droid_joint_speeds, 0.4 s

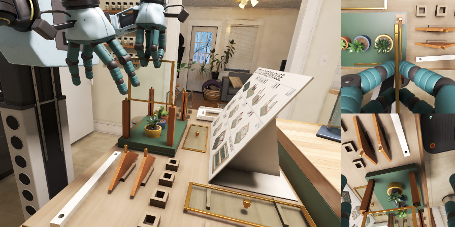R joints 105 85 -93 130 -73 82 59, 371 -250 237, 7 30 -95, -97 24 0, 112, tips 19 -66 131, 19 66 131, -19 66 131, -19 -66 131. L joints 103 -9 -85 67 -79 99 -14, 428 -117 278, 0 2 -100, -2 -100 -2, 0, tips 19 6 131, 19 -7 131, -19 -7 131, -19 6 130. Torso joints 724. Base. Camera 591 -596 295, -19 93 -30, 97 22 7

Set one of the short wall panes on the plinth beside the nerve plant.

[0.00, 0.00, 0.00, 0.00, 0.00, 0.00, 0.00, 0.00, 0.000, 0.000, 0.000, 0.000, 0.000, 0.000, 0.000, 0.000, 0.000, 0.000, 0.000, 0.000, -0.03, 0.00, -0.03, 0.02, -0.02, -0.04, 0.01, 1.00, 0.000, 0.000, 0.000, 0.000, 0.000, 0.000, 0.000, 0.000, 0.000, 0.000, 0.000, 0.000, 0.000, 0.000, 0.000, 0.000]
